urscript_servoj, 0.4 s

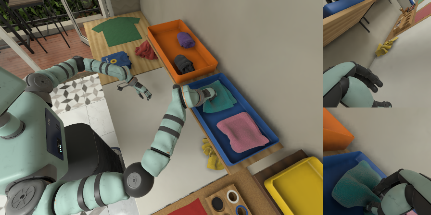R joints 99 38 -66 60 71 -67 71, 740 -100 1142, 34 7 -94, 94 0 34, 4, tips 14 31 104, 19 48 105, 4 48 104. L joints 42 59 -39 105 86 -47 9, 528 172 902, 13 -24 -96, -69 68 -26, 29, tips 12 -19 104, 18 -60 106, 3 -60 105. Torso joints 244. Base. Camera 406 -358 1696, 21 46 -86, 92 -39 1
servoj([1.7244, 0.6665, -1.1587, 1.0470, 1.2471, -1.1746, 1.2332]) # right
rq_move(242) # right
set_thumb([0.014, 0.031, 0.104]) # right
set_index([0.019, 0.048, 0.105]) # right
set_middle([0.004, 0.048, 0.104]) # right
servoj([0.7247, 1.0327, -0.6745, 1.8251, 1.5015, -0.8288, 0.1648]) # left
rq_move(164) # left
set_thumb([0.012, -0.019, 0.104]) # left
set_index([0.018, -0.060, 0.106]) # left
set_middle([0.003, -0.060, 0.105]) # left
set_torso([0.244])
set_base([0.000, 0.000, 0.0000])

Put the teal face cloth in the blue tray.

servoj([1.7237, 0.6697, -1.1561, 1.0567, 1.2605, -1.1883, 1.2390]) # right
set_thumb([0.013, 0.028, 0.104]) # right
set_index([0.018, 0.051, 0.105]) # right
set_middle([0.004, 0.053, 0.105]) # right
servoj([0.7258, 1.0328, -0.6745, 1.8244, 1.5023, -0.8295, 0.1647]) # left
set_base([0.000, 0.000, 0.0003])
